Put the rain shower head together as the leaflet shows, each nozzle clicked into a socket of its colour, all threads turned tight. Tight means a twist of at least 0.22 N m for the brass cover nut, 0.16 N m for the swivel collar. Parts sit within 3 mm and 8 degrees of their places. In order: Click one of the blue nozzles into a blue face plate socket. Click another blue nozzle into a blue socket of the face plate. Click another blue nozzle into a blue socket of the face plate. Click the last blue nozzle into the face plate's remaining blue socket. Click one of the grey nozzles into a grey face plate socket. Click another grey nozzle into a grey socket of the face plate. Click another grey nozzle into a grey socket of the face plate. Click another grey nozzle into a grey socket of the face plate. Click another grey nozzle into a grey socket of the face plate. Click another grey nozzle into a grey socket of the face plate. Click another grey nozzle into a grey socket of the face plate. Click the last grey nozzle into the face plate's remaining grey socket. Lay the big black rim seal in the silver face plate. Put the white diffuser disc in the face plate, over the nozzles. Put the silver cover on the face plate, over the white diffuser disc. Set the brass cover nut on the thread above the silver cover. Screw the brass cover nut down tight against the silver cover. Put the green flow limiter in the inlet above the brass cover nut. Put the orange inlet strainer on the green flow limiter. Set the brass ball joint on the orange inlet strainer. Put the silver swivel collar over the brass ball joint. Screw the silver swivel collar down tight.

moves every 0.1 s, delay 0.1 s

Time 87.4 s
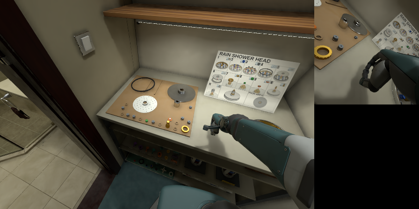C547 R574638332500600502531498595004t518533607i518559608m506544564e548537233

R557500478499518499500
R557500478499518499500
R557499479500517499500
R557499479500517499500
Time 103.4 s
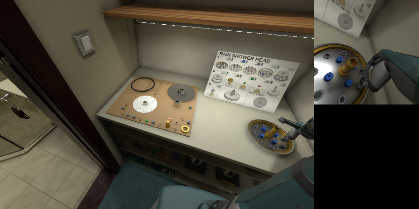C547 R660637322501600501583498555004t518533606i519560608m507544565e572540260

R508508503
R503504501
R501501500
hold
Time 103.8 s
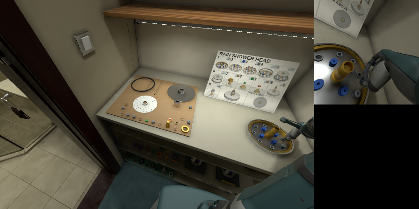C547 R663640324502600501583498555004t518533606i519560608m507544565e577542263

hold
hold
hold
hold
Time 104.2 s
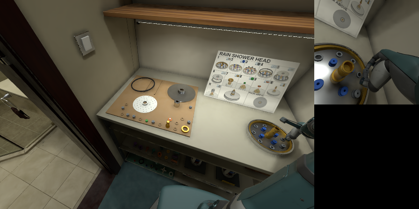C547 R663640324502600501583498555004t518533606i519560608m507544565e577542263

hold
hold
R500501500501502500500
R500503500503503501500
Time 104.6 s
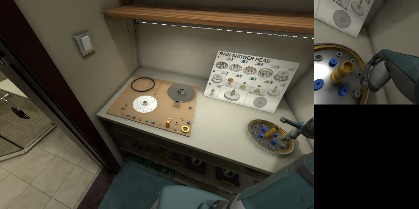C547 R663640324502600502584498555004t518533606i519560608m507544565e577542263

R500507500503504501500
R500510500503505501500
R499510499
R499508499501501500500
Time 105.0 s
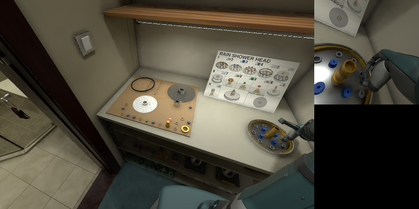C547 R663643324500600506587497549004t518533606i519560608m507544565e578543263

R500505500
hold
hold
Rt501501499i500496498m500501500
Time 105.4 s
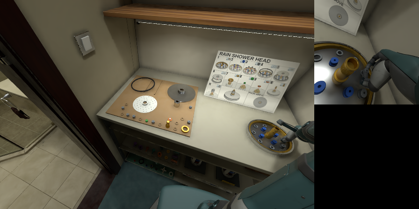C547 R663645324501600506587496549004t518533606i519560608m507544565e579543264

Ri500497498
Rt500501500i500499500
Rt499499500i500501500m500499500
Rt499496501i500503500
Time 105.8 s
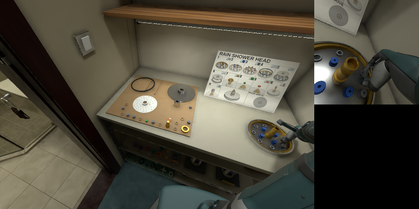C547 R663645324501600506587496549005t518532606i518560608m507544565e579543264

Rt499496500i500504500
hold
Ri500503500m500500504
Rm500500506
